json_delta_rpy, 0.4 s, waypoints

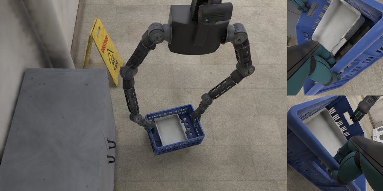R 377 -255 212, 38 10 -92, -26 97 0, 4, tips 16 36 122, 22 55 125, 4 55 126, -13 56 121. L 285 125 213, 32 32 -89, -33 92 21, 5, tips 16 -41 123, 21 -61 125, 4 -61 124, -13 -60 121. Base. Camera 1168 -375 2097, -51 3 -86, 2 100 3

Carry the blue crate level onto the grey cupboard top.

{"right": {"position": {"x": 2.4, "y": -0.9, "z": 102.9}, "rotation": {"roll": 0.1, "pitch": -0.1, "yaw": -0.2}, "grip": 0.00, "thumb": {"thumb_x": 1.8, "thumb_y": 22.5, "thumb_z": -9.6}, "index": {"index_x": -1.9, "index_y": -16.5, "index_z": -7.5}, "middle": {"middle_x": 1.0, "middle_y": -11.0, "middle_z": -6.0}, "ring": {"ring_x": 0.4, "ring_y": -3.0, "ring_z": -1.2}}, "left": {"position": {"x": 1.2, "y": 1.0, "z": 102.1}, "rotation": {"roll": 0.1, "pitch": -0.1, "yaw": 0.3}, "grip": 0.00, "thumb": {"thumb_x": 2.8, "thumb_y": -26.2, "thumb_z": -12.9}, "index": {"index_x": -1.0, "index_y": 18.2, "index_z": -7.1}, "middle": {"middle_x": -0.3, "middle_y": 6.9, "middle_z": -3.0}, "ring": {"ring_x": 1.0, "ring_y": 4.5, "ring_z": -1.4}}, "base": {"forward": -0.2, "left": 0.0, "turn_left": 0.0}}
